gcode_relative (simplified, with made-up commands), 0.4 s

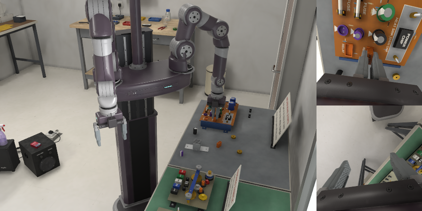R 319 -261 245, 0 0 -100, 0 100 0, 94. L 88 393 65, 1 1 -100, 69 72 1, 12. Base. Camera 1322 -490 938, -81 35 -47, 40 91 -1

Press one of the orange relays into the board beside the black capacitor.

T1 G91 G1 X-0.3 Y-0.6 Z0.0
T2 G91 G1 X0.0 Y-0.3 Z-8.9 A0.0 B0.0 C0.0 S0.3
